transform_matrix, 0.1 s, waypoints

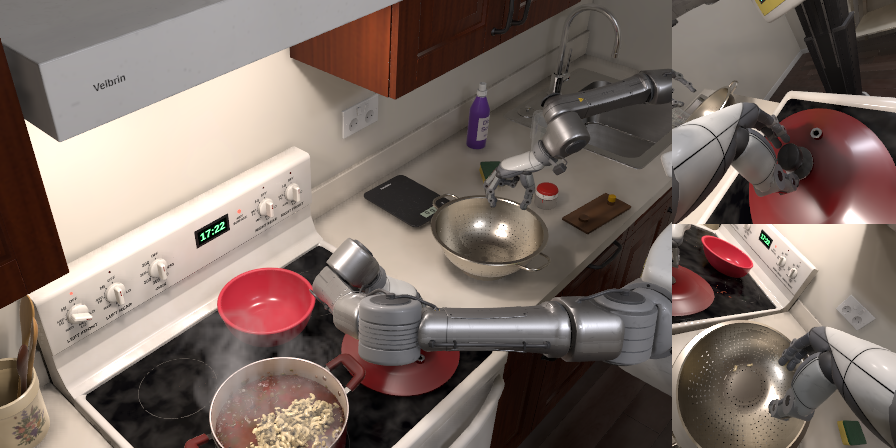R 562 -182 179, 0 1 -100, 91 42 1, 55, tips 13 15 134, 25 86 136, 7 87 135, -11 43 72. L 541 252 68, -1 2 -100, 53 85 1, 50, tips 13 -18 134, 26 -84 135, 6 -84 135, -11 -44 71. Base. Camera -188 1194 1248, 56 -57 -60, -72 -69 -1
right matrix: -0.421 0.907 0.003 0.562 0.907 0.421 0.006 -0.182 0.005 0.005 -1.000 0.179; gripper: 0.055; thumb: 0.013 0.015 0.134; index: 0.025 0.086 0.136; middle: 0.007 0.087 0.135; ring: -0.011 0.043 0.072
left matrix: -0.846 0.533 -0.007 0.541 0.533 0.846 0.015 0.252 0.014 0.009 -1.000 0.068; gripper: 0.050; thumb: 0.013 -0.018 0.134; index: 0.026 -0.084 0.135; middle: 0.006 -0.084 0.135; ring: -0.011 -0.044 0.071
base: 0.000 0.000 0.000

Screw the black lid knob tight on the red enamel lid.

right matrix: -0.421 0.907 0.003 0.562 0.907 0.421 0.005 -0.182 0.004 0.005 -1.000 0.179; gripper: 0.056; thumb: 0.012 0.015 0.134
left matrix: -0.997 -0.079 0.000 0.541 -0.079 0.997 0.010 0.251 0.000 0.010 -1.000 0.068; gripper: 0.051; thumb: 0.013 -0.017 0.134; ring: -0.011 -0.043 0.071
